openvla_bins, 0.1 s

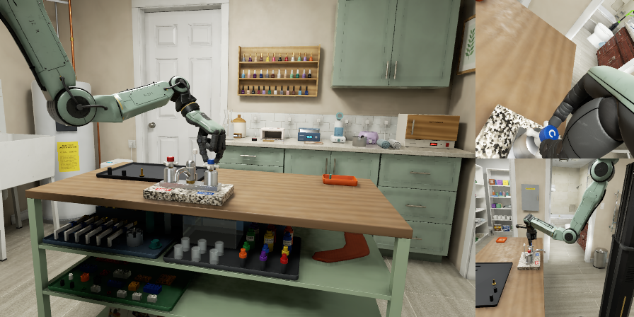R -92 -2 1060, -3 99 17, 93 9 -35, 8, tips 19 37 148, 21 76 150, 8 52 80, -14 49 71. Base. Camera 1143, 2 -99 -17

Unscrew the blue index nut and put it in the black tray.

128 128 128 129 101 123 0 128 128 128 128 128 128 128 128 128 128 128 128 128 128 128
